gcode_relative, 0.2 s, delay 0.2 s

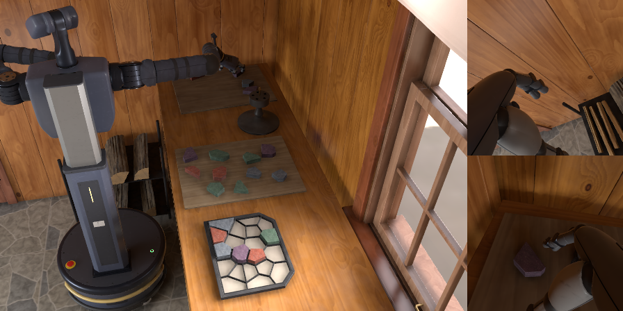R 515 -723 882, 47 -10 -88, -21 -98 0, 96, tips 15 -10 124, 24 100 126, 6 104 125, -10 40 66, -21 39 59. L 412 83 945, 0 0 -100, -99 -15 0, 85, tips 15 3 125, 24 -97 125, 6 -97 126, -10 -40 66, -21 -39 59. Base. Camera -1635 -273 2143, 75 -16 -64, -21 -98 0

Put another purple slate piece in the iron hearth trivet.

T1 G91 G1 X2.2 Y-3.9 Z1.7 A0.4 B3.2 C8.9 S74.0
T1 M100 (thumb) 0.0 3.0 0.0
T1 M100 (index) 0.0 -4.2 0.1
T1 M100 (middle) 0.0 -5.3 0.0
T2 G91 G1 X0.0 Y0.0 Z0.0 A0.0 B0.0 C0.0 S85.3
